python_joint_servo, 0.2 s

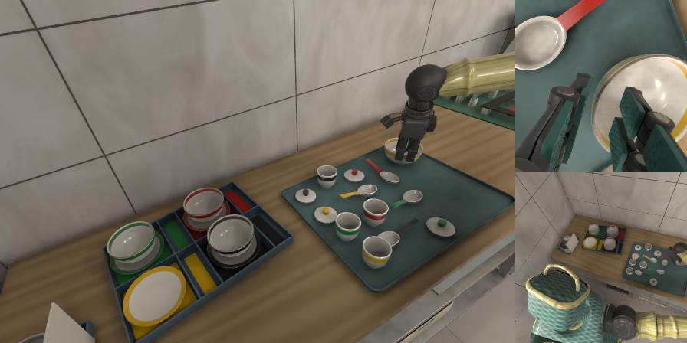R joints 126 83 43 116 75 79 5, 605 -568 78, 11 -21 -97, 48 -85 24, 28. Torso joints 674. Base. Camera 299 162 559, 68 -43 -59, -60 -79 -11
arm.servo_j([2.193, 1.443, 0.757, 2.023, 1.307, 1.382, 0.087])
arm.gripper.move(0.028)
torso.move(0.674)
base.move(0.000, 0.000, 0.000)

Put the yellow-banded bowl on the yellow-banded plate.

arm.servo_j([2.183, 1.442, 0.749, 2.017, 1.298, 1.364, 0.088])
